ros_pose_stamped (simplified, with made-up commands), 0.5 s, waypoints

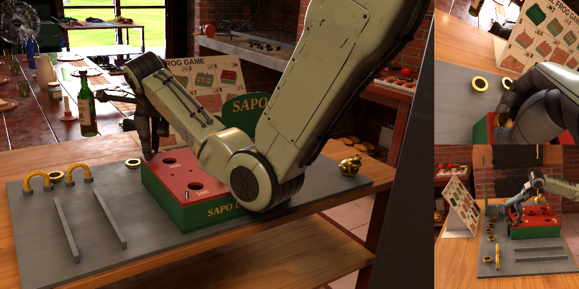R 632 208 112, 0 1 -100, 96 -28 0, 19, tips 20 36 148, 31 73 150, 8 74 150, -13 51 68. Base. Camera -285 308 522, 88 -27 -39, -28 -96 3
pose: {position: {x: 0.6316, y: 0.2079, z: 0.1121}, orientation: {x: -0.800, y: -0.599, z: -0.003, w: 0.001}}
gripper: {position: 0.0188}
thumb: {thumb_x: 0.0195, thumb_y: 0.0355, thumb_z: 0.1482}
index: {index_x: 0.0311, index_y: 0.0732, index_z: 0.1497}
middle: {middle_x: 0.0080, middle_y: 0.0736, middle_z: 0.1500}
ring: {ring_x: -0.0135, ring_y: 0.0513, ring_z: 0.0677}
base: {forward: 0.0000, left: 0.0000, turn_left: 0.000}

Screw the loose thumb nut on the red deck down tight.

pose: {position: {x: 0.6324, y: 0.2071, z: 0.1121}, orientation: {x: -0.967, y: -0.256, z: 0.000, w: -0.001}}
gripper: {position: 0.0039}
thumb: {thumb_x: 0.0205, thumb_y: 0.0472, thumb_z: 0.1452}
index: {index_x: 0.0299, index_y: 0.0672, index_z: 0.1479}
middle: {middle_x: 0.0074, middle_y: 0.0676, middle_z: 0.1472}
ring: {ring_x: -0.0134, ring_y: 0.0505, ring_z: 0.0681}
